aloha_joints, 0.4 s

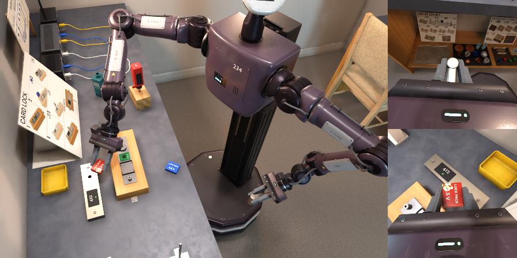R joints 92 51 -116 102 -23 -19 -75, 619 -155 93, 64 30 -71, 42 -91 0, 42. L joints 7 90 -109 122 57 7 -135, 217 291 -19, 73 -38 -57, -46 -89 0, 23. Torso joints 712. Base. Camera 814 510 1066, -46 -45 -77, -74 67 5
[0.117, 1.577, -1.910, 2.137, 0.999, 0.113, -2.364, 0.21, 1.611, 0.897, -2.017, 1.773, -0.405, -0.333, -1.304, 0.38, 0.712, 0.000, 0.000, 0.000]

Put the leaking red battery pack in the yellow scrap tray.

[0.116, 1.590, -1.911, 2.150, 0.996, 0.116, -2.367, 0.00, 1.556, 0.708, -1.932, 1.575, -0.635, -0.594, -0.863, 0.29, 0.709, 0.000, 0.000, 0.001]
